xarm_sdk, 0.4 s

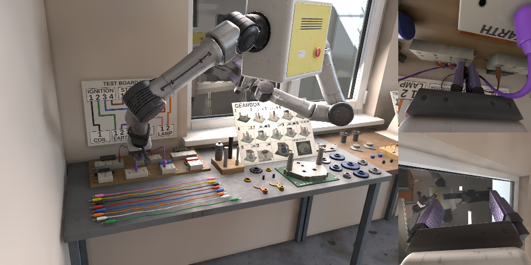R 283 -63 1185, 85 20 48, -52 38 76, 94. L 457 355 827, 49 -24 -84, 44 90 0, 9. Base. Camera -616 1082 1411, 65 -67 -35, -71 -70 3
right.set_servo_cartesian([282.5, -63.3, 1184.9, 57.9, 25.5, 87.8])
right.set_gripper_position(850)
left.set_servo_cartesian([457.3, 355.1, 826.7, -179.8, 33.3, 154.1])
left.set_gripper_position(81)
base.move(0.0, 0.0, 0.0)

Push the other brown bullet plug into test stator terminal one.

right.set_servo_cartesian([282.6, -63.4, 1184.9, 57.9, 25.5, 87.8])
left.set_servo_cartesian([456.4, 354.8, 819.2, -179.9, 33.2, 154.1])
left.set_gripper_position(0)
base.move(0.1, -0.1, 0.0)
